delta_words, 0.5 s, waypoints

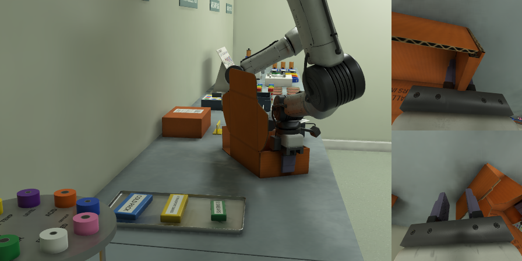R 149 359 1616, 6 98 -20, 81 -16 -56, 37. L 260 407 1268, 0 100 0, 28 0 -96, 9. Base. Camera 432, 0 23 97, 100 0 0

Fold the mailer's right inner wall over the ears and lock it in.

R right 13 up 4 near 42 tipaway 1 cw 23 tipright 4 open 9 L left 1 down 8 near 1 tipaway 0 close 9 B500500500
